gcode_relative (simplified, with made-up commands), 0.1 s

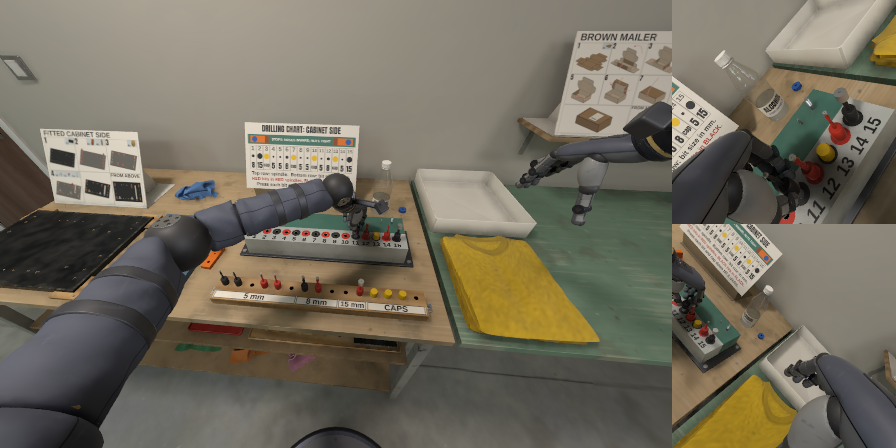R 480 -400 337, 0 0 -100, 98 17 0, 96, tips 15 -12 123, 21 106 124, 4 106 125, -13 107 122, -28 104 102. L 646 -66 111, 0 0 -100, -89 46 0, 9, tips 15 -34 124, 22 -60 126, 4 -57 125, -13 -52 122, -27 -54 110. Base. Camera 134 -1 581, 75 0 -66, -1 -100 0

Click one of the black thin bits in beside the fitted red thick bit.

T2 G91 G1 X0.4 Y0.2 Z-1.0 A0.0 B0.0 C0.0 S0.0
